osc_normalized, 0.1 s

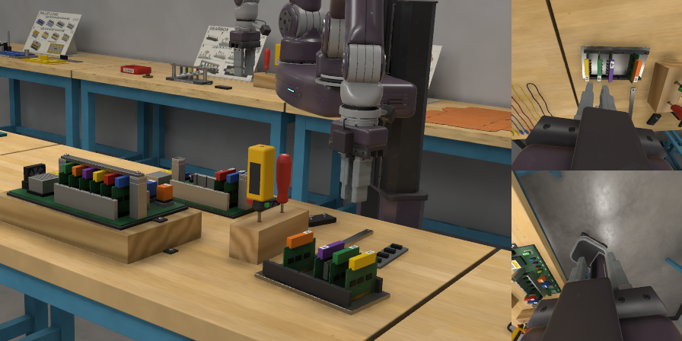R 156 -476 1129, 0 0 -100, -75 -66 0, 40. L 172 609 1054, 0 -1 -100, 42 -91 1, 16. Base. Camera 624 1849 1415, -21 -95 -24, -98 21 4

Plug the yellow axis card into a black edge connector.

[0.000, 0.000, 0.000, 0.000, 0.000, 0.000, 0.15, -0.029, 0.058, -0.093, 0.000, 0.002, 0.076, 0.66, 0.000, 0.000, 0.000]
